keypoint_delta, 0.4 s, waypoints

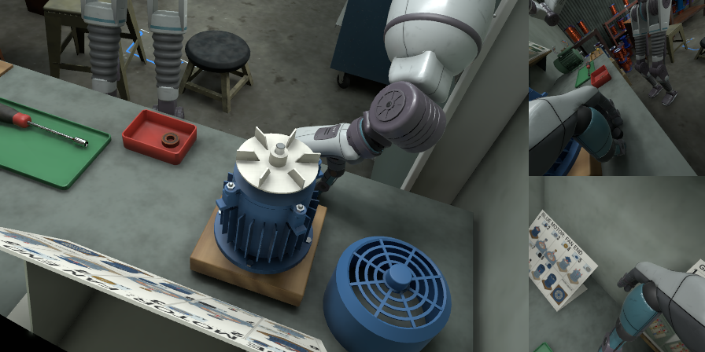R -383 256 434, 0 100 0, -4 0 -100, 119, tips 21 -14 152, 30 130 154, 6 130 155. L 148 600 540, 0 100 0, 95 0 -32, 29, tips 22 -33 153, 34 -83 154, 9 -83 154. Base. Camera 621, 9 73 67, 99 -12 0

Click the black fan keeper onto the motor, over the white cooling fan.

R501500500i500500500m500500500 L499499500490500504513500496t500494500i500508500m500508500 B500500500
